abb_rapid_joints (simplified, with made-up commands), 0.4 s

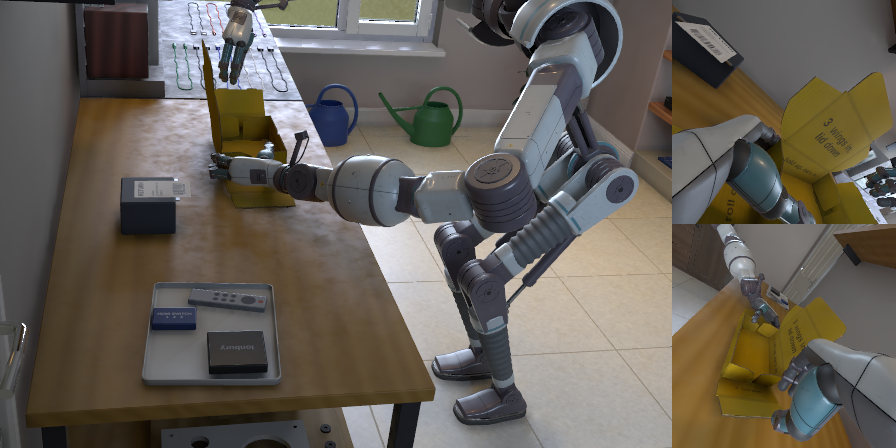R joints 117 64 -87 100 107 -52 -40, 755 -275 910, 12 2 -99, 38 92 6, 32, tips 21 31 153, 30 83 154, 6 83 154. L joints 89 51 -84 101 43 2 113, 764 28 813, -1 -99 -17, -99 -2 16, 109, tips 33 5 154, 30 -125 154, 6 -124 155. Torso joints 354. Base. Camera 1028 1817 1633, -24 -85 -48, -97 22 9
T_ROB_R: MoveAbsJ [117.4,64.1,-87.2,100.3,107.4,-51.9,-40.2], v10, fine, tool0;
T_ROB_R: g_MoveTo 31.8;
T_ROB_R: Set_thumb [21.1,31.1,153.1];
T_ROB_R: Set_index [29.6,83.1,154.4];
T_ROB_R: Set_middle [5.9,83.4,154.2];
T_ROB_L: MoveAbsJ [89.2,50.9,-83.7,100.9,43.4,1.7,113.3], v10, fine, tool0;
T_ROB_L: g_MoveTo 108.9;
T_ROB_L: Set_thumb [32.5,4.7,154.3];
T_ROB_L: Set_index [30.1,-125.0,154.4];
T_ROB_L: Set_middle [5.9,-124.1,154.5];
Set_torso [354.0];
Set_base [0.0,0.0,0.0];

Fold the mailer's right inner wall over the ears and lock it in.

T_ROB_R: MoveAbsJ [115.7,66.5,-87.8,93.7,110.0,-56.9,-41.7], v300, fine, tool0;
T_ROB_R: g_MoveTo 44.1;
T_ROB_R: Set_thumb [21.0,23.4,153.1];
T_ROB_R: Set_index [29.6,90.8,154.4];
T_ROB_R: Set_middle [5.9,90.8,154.3];
T_ROB_L: MoveAbsJ [87.6,50.7,-82.5,100.4,42.7,2.4,112.2], v20, fine, tool0;
T_ROB_L: g_MoveTo 109.4;
T_ROB_L: Set_thumb [21.5,5.2,153.9];
T_ROB_L: Set_index [30.0,-123.3,154.9];
T_ROB_L: Set_middle [5.8,-123.5,154.0];
Set_base [0.0,0.1,0.0];
